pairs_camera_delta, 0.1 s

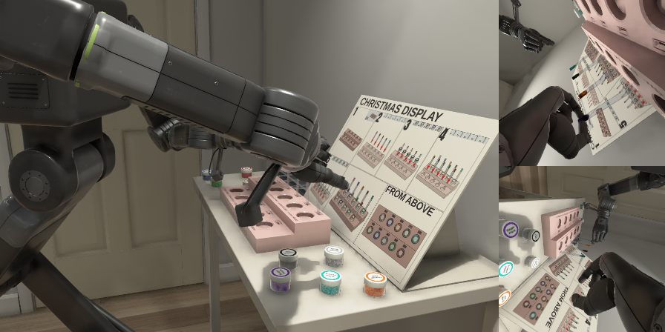R 126 21 640, 77 37 52, -47 -23 85, 12, tips 15 28 124, 15 66 126, 6 44 74, -10 41 65, -22 39 59. L 101 -56 974, 97 -8 22, -23 -22 95, 0, tips 18 -36 106, 18 -56 108, 7 -45 63, -10 -43 56, -22 -41 51. Base. Camera 367, 0 -96 -26

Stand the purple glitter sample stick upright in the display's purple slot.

R: grip=-1 index index_x=+0 index_y=+0 index_z=+0 middle middle_x=+0 middle_y=+0 middle_z=+0 ring ring_x=+0 ring_y=+0 ring_z=+0 little little_x=+0 little_y=+0 little_z=+0 | L: position x=-1 y=+6 z=+1 rotation rx=+0.4 ry=+0.1 rz=-0.2 thumb thumb_x=+1 thumb_y=-7 thumb_z=-3 index index_x=+1 index_y=+5 index_z=-3 middle middle_x=+0 middle_y=+0 middle_z=+0 ring ring_x=+0 ring_y=+0 ring_z=+0 little little_x=+0 little_y=+0 little_z=+0 | base forward=+0 left=+0 turn_left=+0.0
